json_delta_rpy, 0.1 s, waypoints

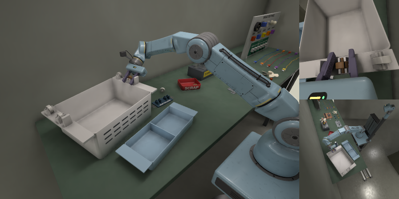R 692 247 1024, -21 80 -56, 97 25 -1, 36. Base. Camera 64 621 1387, 64 -54 -55, -64 -77 0

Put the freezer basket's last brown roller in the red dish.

{"arm": {"position": {"x": 0.4, "y": 0.2, "z": -0.4}, "rotation": {"roll": -0.5, "pitch": -0.4, "yaw": 0.1}, "grip": 0.35}, "base": {"forward": 0.1, "left": -0.1, "turn_left": 0.0}}
